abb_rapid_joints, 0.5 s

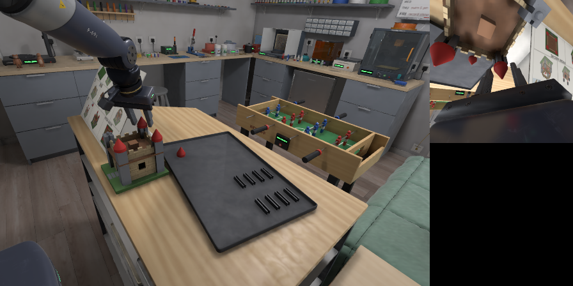R joints -40 31 86 2 41 -5, 465 346 136, 27 26 -93, -69 73 0, 41. Torso joints 444. Base. Camera 238 -267 429, 56 66 -50, 78 -62 6
MoveAbsJ [-39.8,31.4,86.0,2.1,40.7,-5.0], vmax, fine, tool0;
g_MoveTo 40.6;
Set_torso [443.7];
Set_base [0.0,0.0,0.0];

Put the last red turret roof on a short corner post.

MoveAbsJ [-35.7,34.9,72.5,-0.4,57.3,1.6], vmax, fine, tool0;
